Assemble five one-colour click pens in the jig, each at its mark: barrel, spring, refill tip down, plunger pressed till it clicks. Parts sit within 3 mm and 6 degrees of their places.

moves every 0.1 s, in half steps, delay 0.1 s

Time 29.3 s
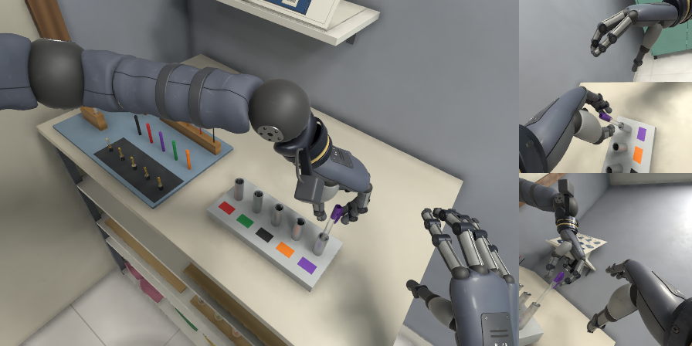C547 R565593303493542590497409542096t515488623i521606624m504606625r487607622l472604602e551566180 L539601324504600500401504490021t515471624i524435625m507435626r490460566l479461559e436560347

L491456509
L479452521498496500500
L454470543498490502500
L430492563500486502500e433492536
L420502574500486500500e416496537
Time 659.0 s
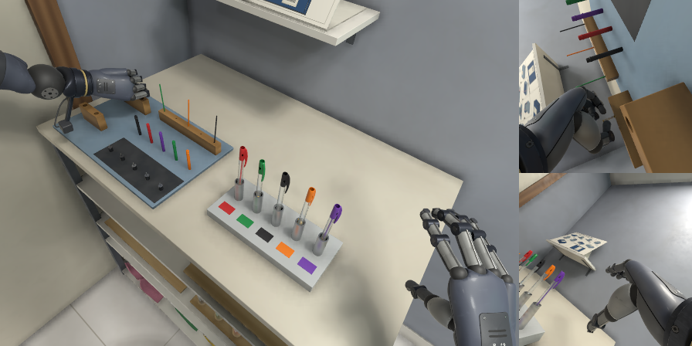C547 R565593303493543590497410543096t515488623i521606624m504606625r487607622l472604602e551566180 L426621436515542589401500517004t518467607i518439608m506456574r490460566l478461560e356548350

Li500505500
Lt500499500i500505500
Lt500499500i501505500
Lt500498500
Lt500496500
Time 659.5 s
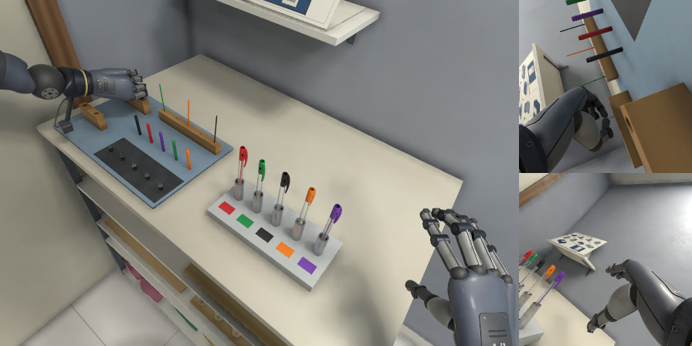C547 R565593303493543590497410543096t515488623i521606624m504606625r487607622l472604602e551566180 L426621436515542589401500517000t518463607i519447608m506456574r490460566l478461560e356548350

L500496500t500499499i500501499
L500492500t500499498i500502498m500500498r500500498l500500498
L500484500t500498498i500504498m500500497r500500497
L498476500i500503499m500500497l501500497
L500478500m500500497r500499498
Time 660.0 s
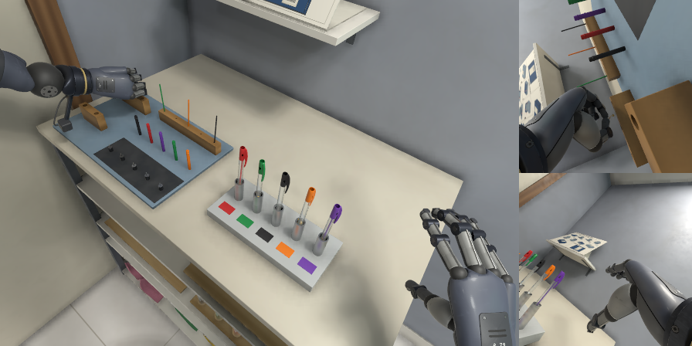C547 R565594303493543590497410543096t515488623i521606624m504606625r487607622l472604602e551566180 L426619436515542589401500517000t517462606i519448608m506456573r490460564l478461558e355547350

hold
L500498500
hold
hold
L505480493500502500500
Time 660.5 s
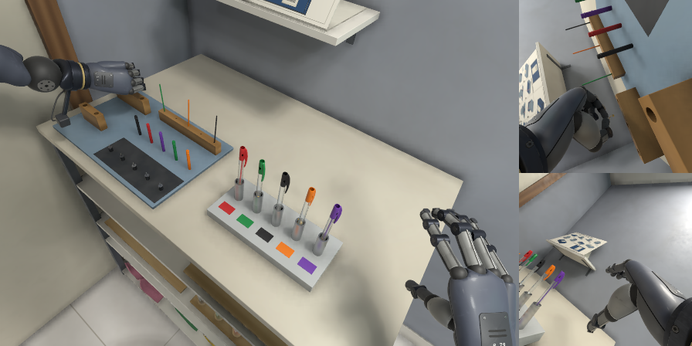C547 R565594303493543590497410543096t515488623i521606624m504606625r487607622l472604602e551566180 L425616436515542589401500517000t517462607i519448608m506456570r490459563l479461556e354546349

L512462486500504498500
L530454469502508498500
L547456451504512497500
L561464436506516497500
L566476430506518497500
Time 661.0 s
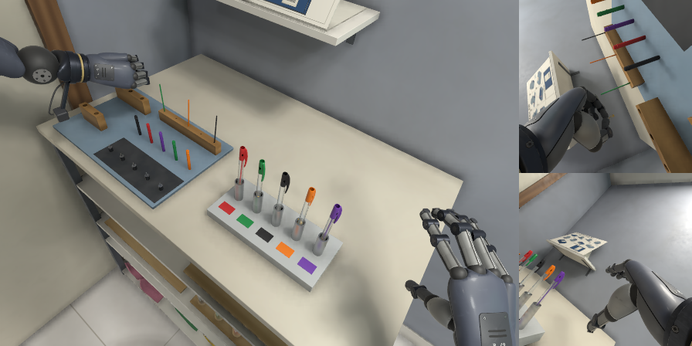C547 R565593303493543590497410543096t515488623i521606624m504606625r487607622l472604602e551566180 L433606428522540589403501524000t517462607i519448608m506456570r490459563l479461556e350542347

L572482427505520495500
L572484427505520495500e504506501
L572484427507518495500e509508505
L572482425507518495500
L572480427505520495500
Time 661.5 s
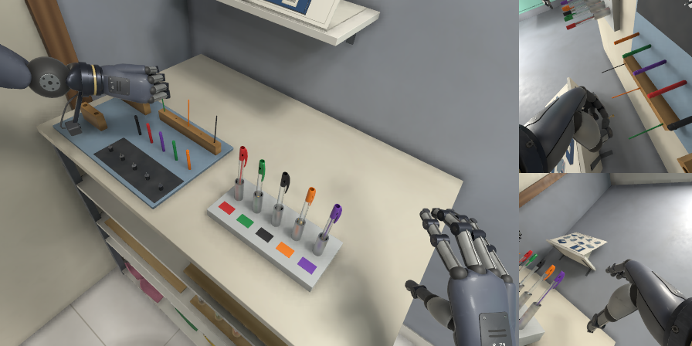C547 R565594303493543590497410543096t515488623i521606624m504606625r487607622l472604602e551566180 L453601408538534586408503540000t517462607i519448608m506456570r490459563l479461556e350544347

L572482427505520495500
L574484426505518495500
L572482427506518497500
L572480427508520497500
L572482427507520495500e537512519
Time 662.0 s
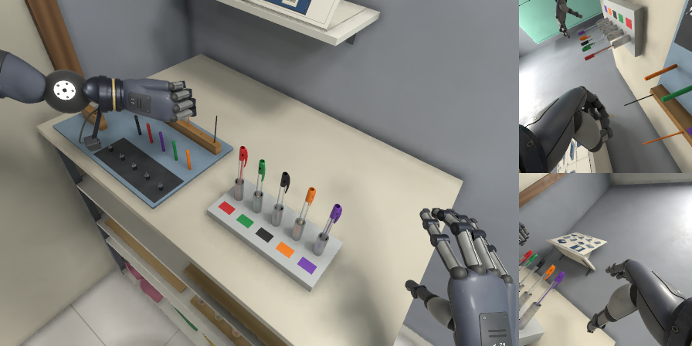C547 R565593303493543590497410543096t515488623i521606624m504606625r487607622l472604602e551566180 L472596388554528579417504555000t517462607i519448608m506456570r490459563l479461556e355549349

L572482427505520495500
L572482429505518495500
L572482427506520497500
L572484427506520497500
L572486427505520495500
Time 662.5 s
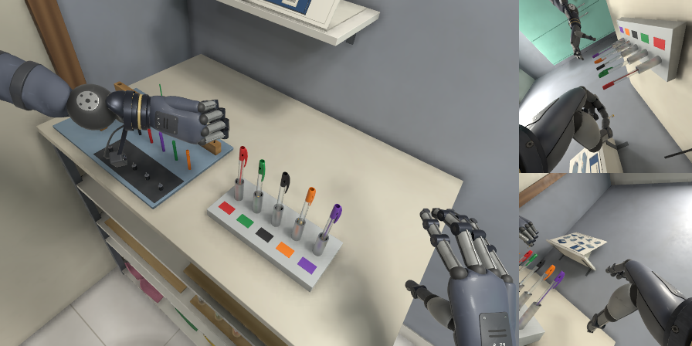C547 R565593303493543590497410543096t515488623i521606624m504606625r487607622l472604602e551566180 L492591368568521570428503570000t517462607i519448608m506456570r490459562l479461556e366552354

L572488427505520495500e565512517
L572492429507518495500e569510516
L572494429505516495500
L565500434504516497500
L556500443506516497500
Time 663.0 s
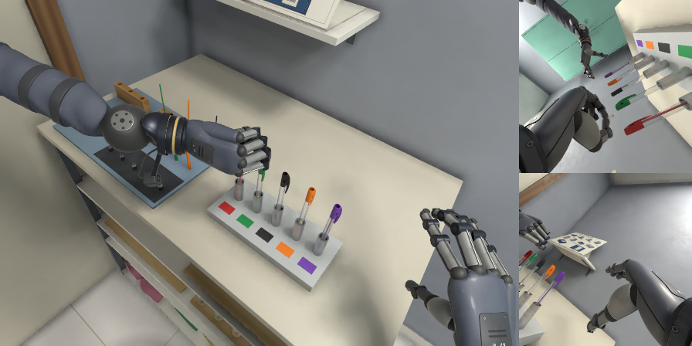C547 R565594303493543590497410543096t515488623i521606624m504606625r487607622l472604602e551566180 L512589348580515558441502580000t517462607i519448608m506456570r490459563l479461556e384556358

L542500457504512497500
L526500472502508500500
L512498486
hold
hold
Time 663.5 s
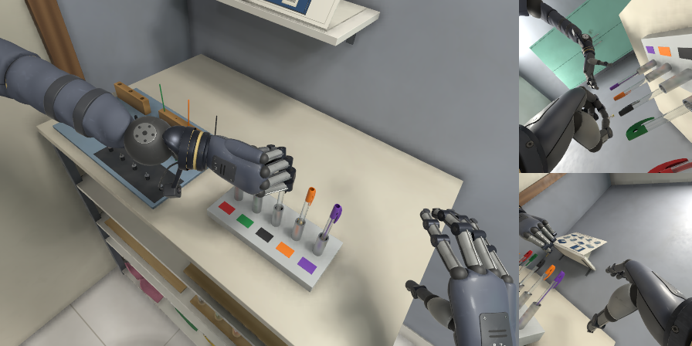C547 R565594303493543590497410543096t515488623i521606624m504606625r487607622l472604602e551566180 L521589340584513552447500585000t517462607i519448608m506456570r490459562l479461556e394559358

hold
L501510504502500500500
L501518506504500501500
L501520504e501510496
L500516500e501510496
L497514496e499510494
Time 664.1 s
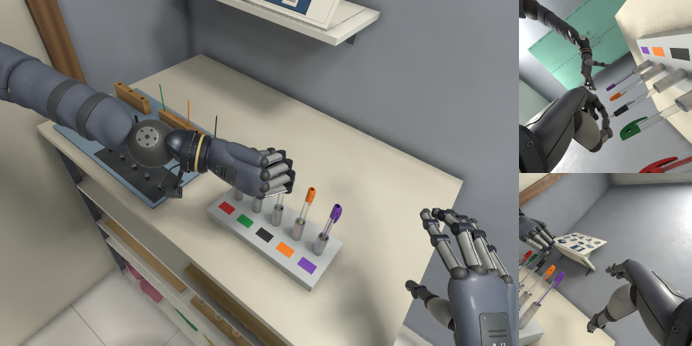C547 R565594303493543590497410543096t515488623i521606624m504606625r487607622l472604602e551566180 L521592340584512553447498585000t517462607i519448608m506456570r490459563l479461556e394560357

L497508494e497506496
L495504495e498502498
L495502495e498500500
L496500499e498500500
Le498500500
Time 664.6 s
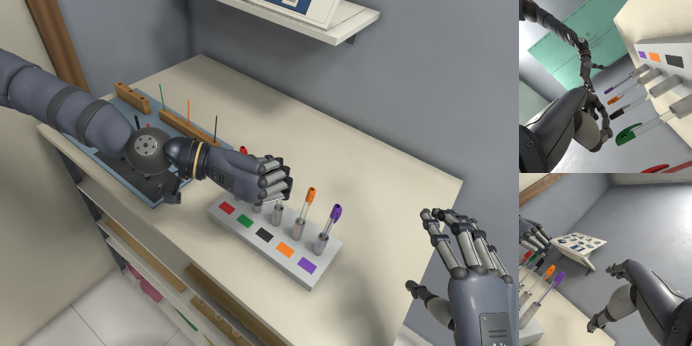C547 R565594303493543590497410543096t515488623i521606624m504606625r487607622l472604602e551566180 L520594339584512553447498585000t517462607i519448608m506456570r490459562l479461556e394562356

hold
L502500500
L504500501
hold
hold
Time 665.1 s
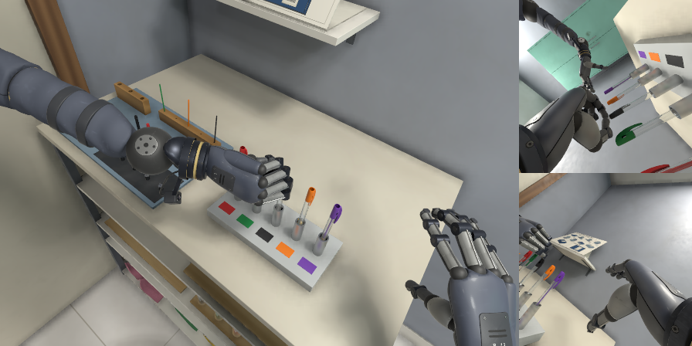C547 R565594303493543590497410543096t515488623i521606624m504606625r487607622l472604602e551566180 L520594339584512553447498585000t517462607i519448608m506456570r490459563l479461556e394562356

L500500502
hold
hold
L502500500
hold
hold
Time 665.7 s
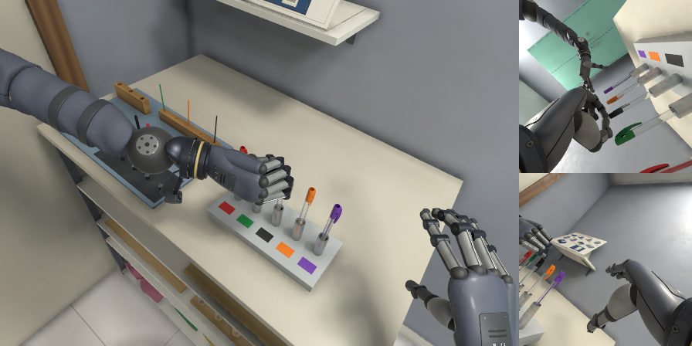C547 R565594303493543590497410543096t515488623i521606624m504606625r487607622l472604602e551566180 L521594340584512553447498585000t517462607i519448608m506456570r490459563l479461556e394562356

hold
Lt500498499r500500499l500499499
Ll500499500
hold
Lt500499500m500500501r500500501l500500501
hold
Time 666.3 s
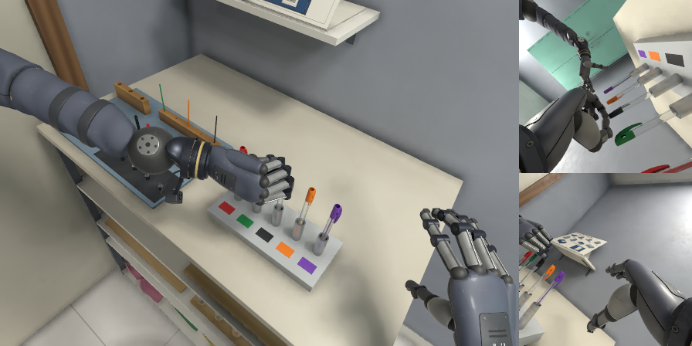C547 R565594303493543590497410543096t515488623i521606624m504606625r487607622l472604602e551566180 L521594340584512553447498585000t517462607i519449608m506456570r490459562l479460556e394562356

hold
L498498500i500501499m500500501r500500501l500501501
hold
L500498500
Lm500500501
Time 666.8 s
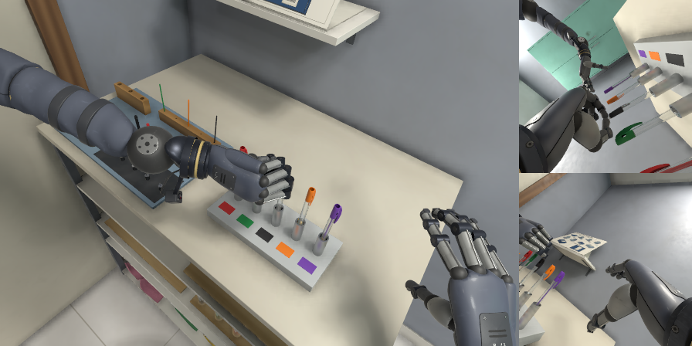C547 R565594303493543590497410543096t515488623i521606624m504606625r487607622l472604602e551566180 L520594340584512553447498585000t517463607i519449608m506457571r490459563l478461557e394562356

hold
hold
Li500501500
Lt500501500i500501500
Lt500502500i500498500
Lt500503500i500497500
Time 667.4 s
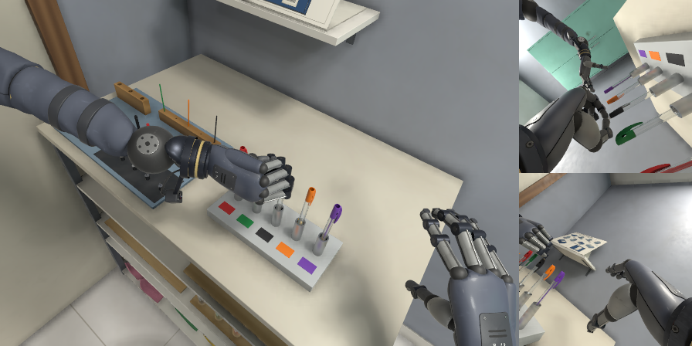C547 R565594303493543590497410543096t515488623i521606624m504606625r487607622l472604602e551566180 L521594340584512553447498585000t517463607i519449608m506457572r490459563l478461557e394562356

Lt500507500i499491500r500500501
Lt500504500i499491500m500500501l500500501
Lm500500502r500500502l500500502
hold
Lt500499499
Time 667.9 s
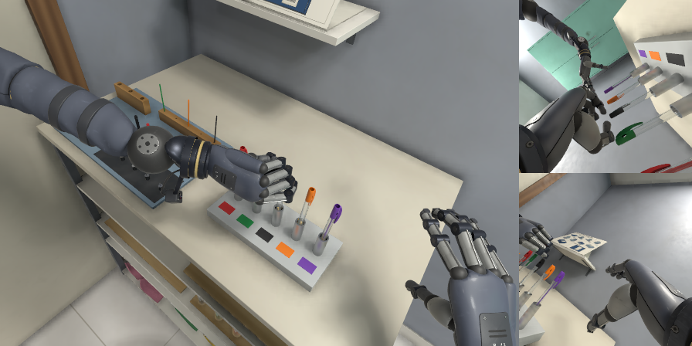C547 R565594303493543590497410543096t515488623i521606624m504606625r487607622l472604602e551566180 L521594340584512553447498585006t517468607i518438608m506457574r490459565l478461559e394562356

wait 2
R500490500496500499500
R500480498490500499500
R502464498482500499500
R500452498473500498500
R500444498469500496500
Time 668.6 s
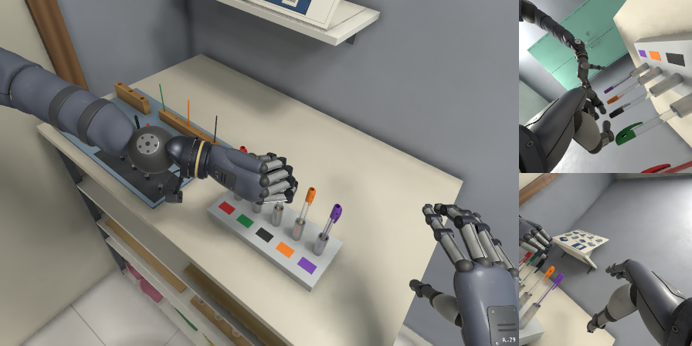C547 R565590303494549587496413549096t515488623i521606624m504606625r487607622l472604602e553560178 L521594340584512553447498585005t517468606i518438608m506457574r490459566l478461559e394562356

R499448496471500498500
R499460496478500499500
R500474498486500498500
R500486498494500499500
hold
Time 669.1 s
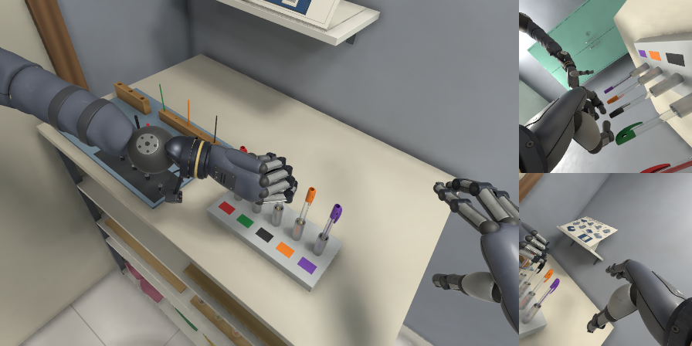C547 R565579301495568573495426567096t515488623i521606624m504606625r487607622l472604602e558543175 L521594340584512553447498585005t517468606i518438608m506457574r490459566l478461559e394562356

R500500500
hold
hold
R498510502504500501500
R498520502510500501500
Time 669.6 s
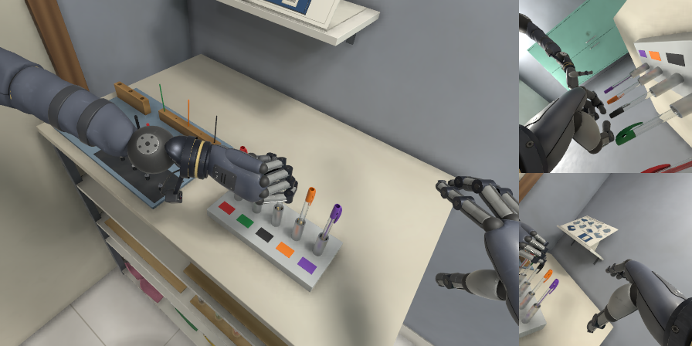C547 R565578301495568573495427568096t515488623i521606624m504606625r487607622l472604602e558542175 L521594340584512553447498585005t517468606i518438608m506457574r490459566l478461559e394562356

R500536502520500501500
R502546502527500502500
R500554502529500504500
R501552504529500502500
R499542504522502501500
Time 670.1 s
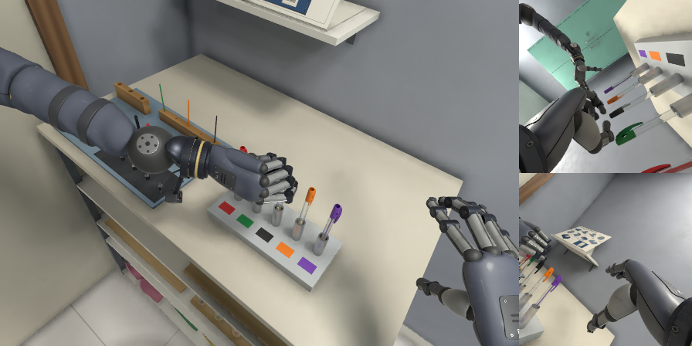C547 R565590303493549587496413549096t515488623i521606624m504606625r487607622l472604602e552561178 L521594340584512553447498585005t517468606i518438608m506457574r490459566l478461559e394562356

R498526502514502502500
R500512500508500501500
R500504500
hold
hold
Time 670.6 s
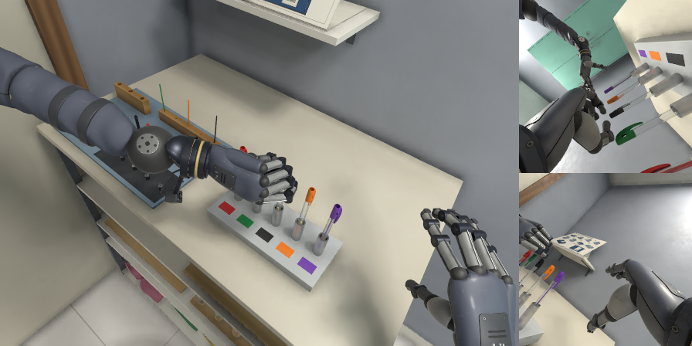C547 R565594303494542591497409542096t515488623i521606624m504606625r487607622l472604602e550566180 L521594340584512553447498585005t517468606i518438608m506457574r490459566l478461559e394562356

L500488500t500502500i499498500
L500472500
L500454500
L500444500
L500450500
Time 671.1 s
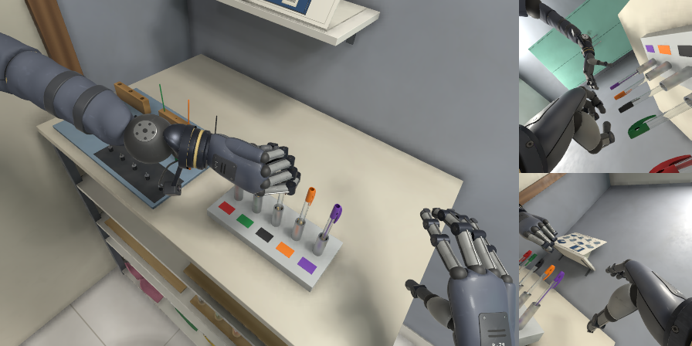C547 R565594303494542590497409542096t515488623i521606624m504606625r487607622l472604602e550566180 L521587340584512553447498585008t517469606i518436608m506457574r490459566l478461559e395557359

L498464500
L498482500
hold
hold
hold
L500496498499496496500
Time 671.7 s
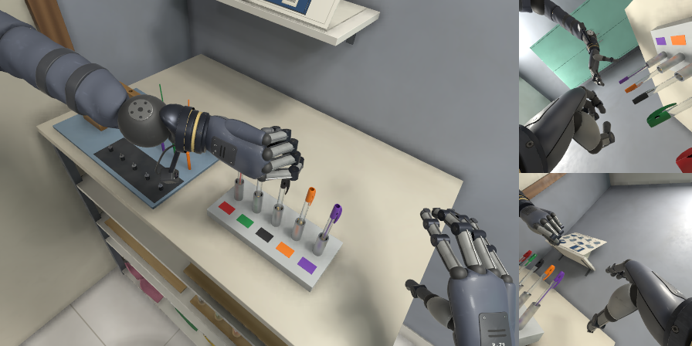C547 R565594303494542590497409542096t515488623i521606624m504606625r487607622l472604602e550566180 L520580340584512553447498585008t517469606i518436608m506457574r490459566l478461559e395550361

L495488493499490492500
L488482490498480488500e492536487
L477482495498468488500e485556478
L462488502499460492500e480564471
L453496507500460500500e477560469
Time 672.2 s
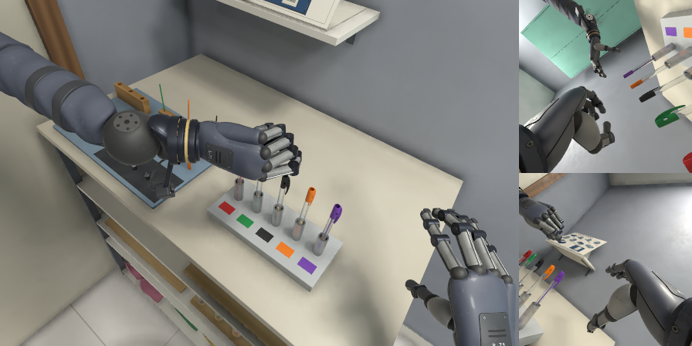C547 R565594303494542590497409542096t515488623i521606624m504606625r487607622l472604602e550566180 L517577339574507567433504574008t517470606i518436608m506457574r490459566l478461559e394556359

L451506509499464508500e478554471
L458510506499474510500e485538478
L476508503501486506500e492520487
L492504501500494502500e497508494
hold
